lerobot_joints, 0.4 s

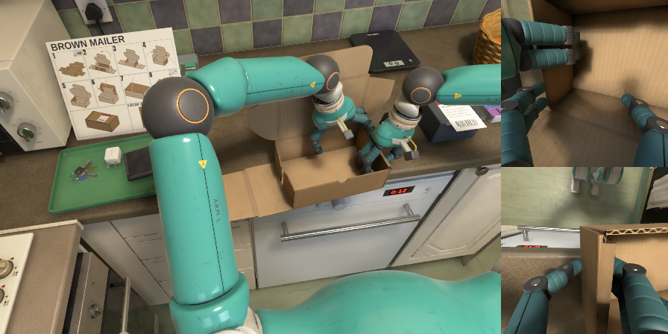R joints 148 75 -113 115 -57 67 140, 442 -151 966, -3 17 -98, -13 98 18, 5, tips 0 -11 144, 12 12 145, -12 11 146. L joints 157 40 -118 92 -37 47 153, 501 -83 1019, 10 -38 -92, -7 92 -39, 106, tips 0 62 145, 12 -62 147, -12 -61 146. Torso joints 392. Base. Camera -15 184 1617, 62 -5 -79, -14 -99 -5
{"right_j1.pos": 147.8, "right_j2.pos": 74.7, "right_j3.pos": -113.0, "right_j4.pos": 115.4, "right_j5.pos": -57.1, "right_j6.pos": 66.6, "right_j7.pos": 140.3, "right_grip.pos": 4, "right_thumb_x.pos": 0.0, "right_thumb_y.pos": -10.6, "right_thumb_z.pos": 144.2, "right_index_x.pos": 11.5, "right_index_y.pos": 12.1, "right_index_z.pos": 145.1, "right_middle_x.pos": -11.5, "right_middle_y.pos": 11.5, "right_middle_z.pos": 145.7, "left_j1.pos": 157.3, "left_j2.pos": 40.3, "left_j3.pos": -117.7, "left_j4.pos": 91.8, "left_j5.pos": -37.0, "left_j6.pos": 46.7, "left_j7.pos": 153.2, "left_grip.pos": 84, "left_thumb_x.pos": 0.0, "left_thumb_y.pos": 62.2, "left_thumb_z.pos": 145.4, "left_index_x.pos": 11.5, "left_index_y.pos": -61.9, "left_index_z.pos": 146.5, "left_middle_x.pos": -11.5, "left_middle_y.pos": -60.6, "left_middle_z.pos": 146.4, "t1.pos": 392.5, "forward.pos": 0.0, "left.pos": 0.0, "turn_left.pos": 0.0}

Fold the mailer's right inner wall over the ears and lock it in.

{"right_j1.pos": 147.7, "right_j2.pos": 74.7, "right_j3.pos": -113.0, "right_j4.pos": 115.3, "right_j5.pos": -57.0, "right_j6.pos": 66.7, "right_j7.pos": 140.1, "right_grip.pos": 0, "right_thumb_x.pos": 0.0, "right_thumb_y.pos": -5.3, "right_thumb_z.pos": 142.3, "right_index_x.pos": 11.5, "right_index_y.pos": 5.2, "right_index_z.pos": 142.1, "right_middle_x.pos": -11.5, "right_middle_y.pos": 7.2, "right_middle_z.pos": 143.9, "left_j1.pos": 156.9, "left_j2.pos": 39.7, "left_j3.pos": -118.3, "left_j4.pos": 91.7, "left_j5.pos": -37.4, "left_j6.pos": 46.6, "left_j7.pos": 153.5, "left_grip.pos": 73, "left_thumb_x.pos": 0.0, "left_thumb_y.pos": 62.1, "left_thumb_z.pos": 146.0, "left_index_x.pos": 11.5, "left_index_y.pos": -54.8, "left_index_z.pos": 147.5, "left_middle_x.pos": -11.5, "left_middle_y.pos": -59.8, "left_middle_z.pos": 146.5, "t1.pos": 392.3, "forward.pos": 0.0, "left.pos": 0.0, "turn_left.pos": 0.0}
